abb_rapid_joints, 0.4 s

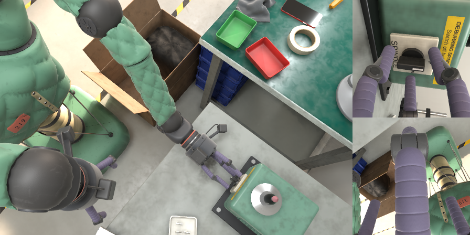R joints -24 30 14 81 -21 64 34, 543 -5 1074, 0 0 -100, 0 -100 0, 102. L joints 16 45 63 39 -20 -50 -69, 775 233 856, 99 -4 -14, 14 49 86, 46. Torso joints 246. Camera 689 82 1659, -18 23 -96, 78 63 0
T_ROB_R: MoveAbsJ [-23.5,30.5,14.3,81.4,-20.6,63.6,34.4], vmax, fine, tool0;
T_ROB_R: g_MoveTo 101.9;
T_ROB_L: MoveAbsJ [16.3,44.7,62.9,38.8,-20.4,-50.0,-69.1], vmax, fine, tool0;
T_ROB_L: g_MoveTo 46.0;
Set_torso [245.7];

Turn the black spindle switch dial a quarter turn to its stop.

T_ROB_L: MoveAbsJ [16.2,44.5,63.0,38.9,-20.3,-49.9,-69.1], vmax, fine, tool0;
T_ROB_L: g_MoveTo 6.0;
